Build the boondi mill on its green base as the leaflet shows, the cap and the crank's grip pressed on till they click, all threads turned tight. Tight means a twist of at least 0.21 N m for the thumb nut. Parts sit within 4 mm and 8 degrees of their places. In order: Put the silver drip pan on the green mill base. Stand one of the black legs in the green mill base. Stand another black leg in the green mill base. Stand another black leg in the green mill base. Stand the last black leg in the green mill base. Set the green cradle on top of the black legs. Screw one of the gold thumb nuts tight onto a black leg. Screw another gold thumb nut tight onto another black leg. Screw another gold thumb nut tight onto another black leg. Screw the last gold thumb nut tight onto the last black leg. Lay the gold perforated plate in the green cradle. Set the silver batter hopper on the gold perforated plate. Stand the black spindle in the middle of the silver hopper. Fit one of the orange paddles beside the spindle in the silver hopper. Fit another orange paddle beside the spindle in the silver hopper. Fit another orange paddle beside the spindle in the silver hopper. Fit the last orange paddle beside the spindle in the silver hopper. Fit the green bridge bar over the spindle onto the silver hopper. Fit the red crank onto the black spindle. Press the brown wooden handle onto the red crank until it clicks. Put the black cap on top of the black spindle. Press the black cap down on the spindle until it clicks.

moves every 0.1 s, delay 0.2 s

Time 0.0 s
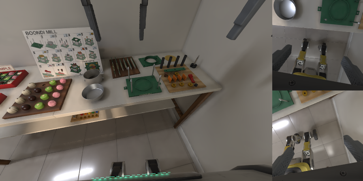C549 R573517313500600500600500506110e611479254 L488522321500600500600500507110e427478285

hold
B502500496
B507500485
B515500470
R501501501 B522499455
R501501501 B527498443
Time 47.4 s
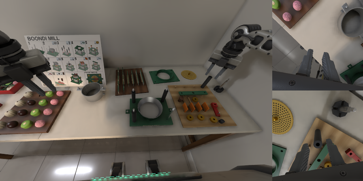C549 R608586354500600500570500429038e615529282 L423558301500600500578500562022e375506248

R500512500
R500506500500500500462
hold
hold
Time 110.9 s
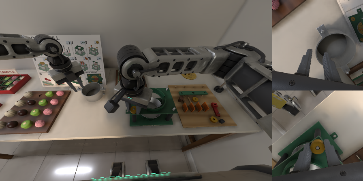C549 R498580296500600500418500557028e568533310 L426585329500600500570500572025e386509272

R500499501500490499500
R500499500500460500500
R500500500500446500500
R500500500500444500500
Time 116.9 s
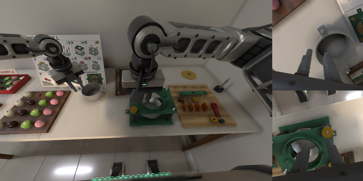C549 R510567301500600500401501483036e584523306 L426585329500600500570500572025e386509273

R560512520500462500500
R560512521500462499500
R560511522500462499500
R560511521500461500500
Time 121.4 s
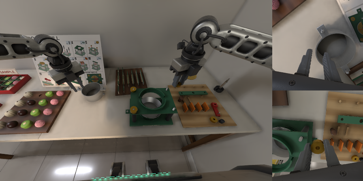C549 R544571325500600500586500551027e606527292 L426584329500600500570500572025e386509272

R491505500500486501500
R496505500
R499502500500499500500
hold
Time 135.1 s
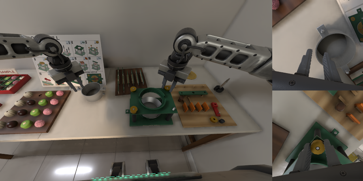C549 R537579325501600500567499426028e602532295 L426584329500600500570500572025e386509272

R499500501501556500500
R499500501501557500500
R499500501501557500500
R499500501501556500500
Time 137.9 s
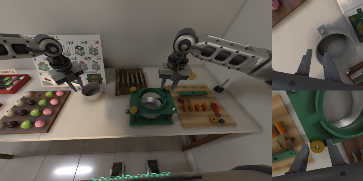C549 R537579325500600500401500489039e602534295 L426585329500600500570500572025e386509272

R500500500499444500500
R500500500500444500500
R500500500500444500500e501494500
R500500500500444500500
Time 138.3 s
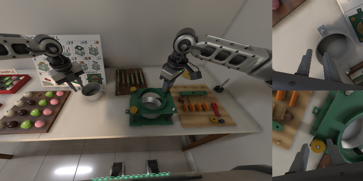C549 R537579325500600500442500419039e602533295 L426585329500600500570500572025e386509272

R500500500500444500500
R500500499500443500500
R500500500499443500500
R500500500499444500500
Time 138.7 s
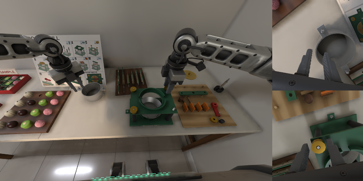C549 R537579325501600500521500402039e602532295 L426585329500600500570500572025e386509272

R500500500500444500500
R500500500500444500500
R500500500500446500500
R500500500500459500500
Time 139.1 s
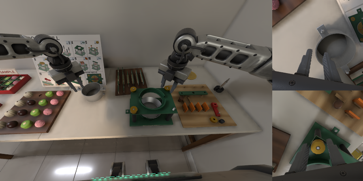C549 R537579325500600500587500450039e602532295 L426585329500600500570500572025e386509272

R500500500500478500478
R500500500500511500500
R500500500500540500500
R500500500500554500500e499497501
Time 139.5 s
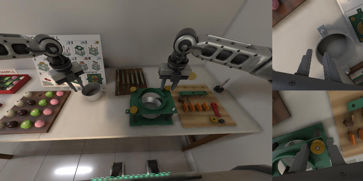C549 R537579325500600500600500495029e602532295 L426585329500600500570500572025e386509272

R500500500500557500500
R499500500500557500500
R499500500500556500500
R499500500500556500500
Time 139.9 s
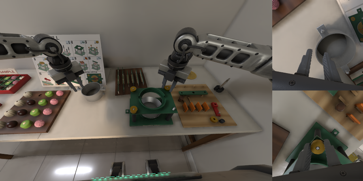C549 R538579325500600500567500426029e602531295 L426584329500600500570500572025e386509272

R499500501500556500500
R499500501500556500500
R499500501501557500500
R499500501501557500500
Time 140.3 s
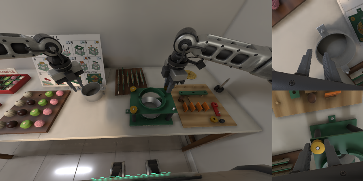C549 R537579325500600500490500400029e602532295 L426584329500600500570500572025e386509272

R499500502501556500500
R499500502501556500500e500499500
R499500502501557500500
R499500502501557500500
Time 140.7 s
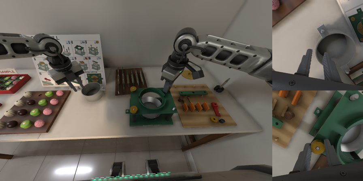C549 R537579325500600499420500440029e602533295 L426584329500600500570500572025e386509273

R500500502501556499500
R500499502501556499500
R500499502501555500500
R500500500500542500500
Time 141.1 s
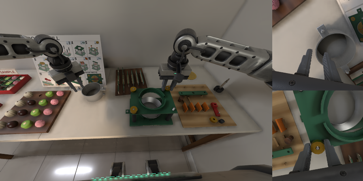C549 R537580325500600500402500519029e602534295 L426585329500600500570500572025e386509273

R499500500500526500500
R499500500500513500500
hold
hold
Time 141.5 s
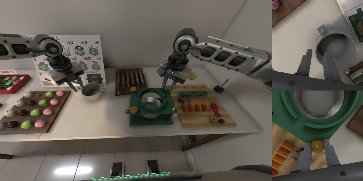C549 R538580325500600500425500566027e602535295 L426585329500600500570500572025e386509273

R499500500500501500512
hold
hold
hold
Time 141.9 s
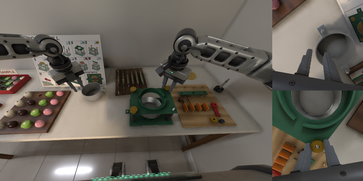C549 R537580325500600500426500567039e602535295 L426585329500600500570500572025e386509272

R500499500
R501492500
R502484499500498500500e502489500
R507477496500491500500
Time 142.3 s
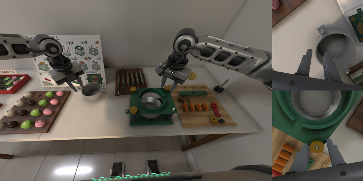C549 R537578325500600500426500567039e602534295 L426585329500600500570500572025e386509272

R514476493500482500506
R523488488499470500500
R531503484499460500500
R536512482500454500500
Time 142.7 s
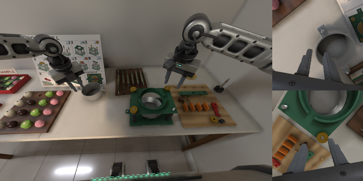C549 R543570322500600500411500545045e607530291 L426584329500600500570500572025e386509272

R537515481500451500500
R538515481500450500500
R538515481500449500500
R538515480500449500500
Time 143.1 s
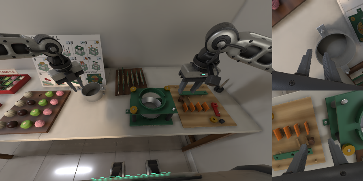C549 R559576314500600500403500477045e619531275 L426584329500600500570500572025e386509272

R538516480500450500500
R538516481500450499500
R537515481499450499500
R537514481499450500500
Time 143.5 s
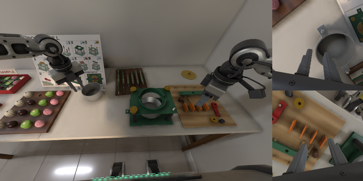C549 R576582306500600501444501417045e628528256 L426584329500600500570500572025e386509272

R535515482500453500500
R529516485500460500500
R522517489500469500500
R513516494500482500500
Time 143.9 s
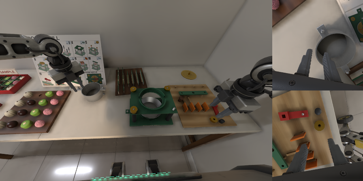C549 R590589299500600500508500400045e630523239 L426584329500600500570500572025e386509273

R506514497500492500500
R502508500
hold
hold
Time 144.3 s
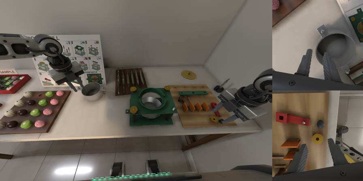C549 R594595297500600500526500403045e630522236 L426584329500600500570500572025e386509272

hold
R500510500500501500500
R500519500500502500500
R500522500
R500519500
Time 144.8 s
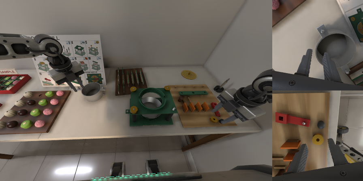C549 R594598297500600500525500403045e630522238 L426584329500600500570500572025e386509272

R500512500
R500506500500500500460
R500502500500500500460
R500500500500500500472
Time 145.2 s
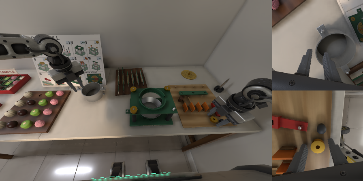C549 R594604297500600500524500403043e630524240 L426584329500600500570500572025e386509272

hold
R500499500
R499492500500499500500
R496483500500496500500
R487479500500484500500
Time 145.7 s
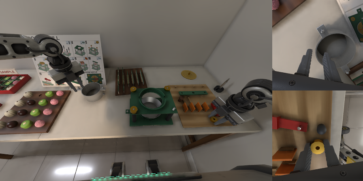C549 R594604297500600500524500403027e630523239 L426584329500600500570500572025e386509272

R478479500500471500500
R468478501500459500500
R462477501500451500500
R460476501500447500500
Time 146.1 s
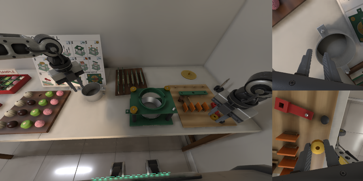C549 R587595297500600500552500415027e630524242 L426584329500600500570500572025e386509272

R459476501500447500500e495510535
R459476501500447500500e492508540
R459477500500447500500e488506543
R460477500500447500500e482506546
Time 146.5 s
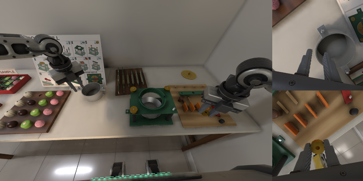C549 R570585297500600500597500477027e627529257 L426585329500600500570500572025e386510273

R460476501500447500500e478502548
R460477501500448500500e474500548
R462479501500450500500e472498544
R468485501499457500500e473497536
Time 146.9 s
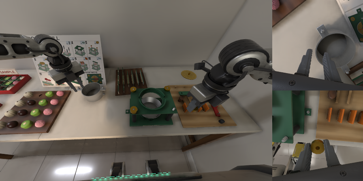C549 R552574297500600500585500553027e618530277 L426584329500600500570500572025e386509272

R475493500500467500500
R485504500500480500500
R493511500500491500500
R498509500
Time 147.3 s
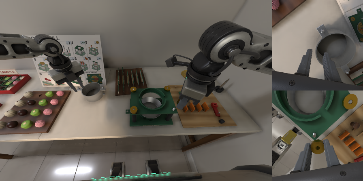C549 R540570297500600500541500591027e609530289 L426585329500600500570500572025e386509272

hold
hold
R500500500
R500501500
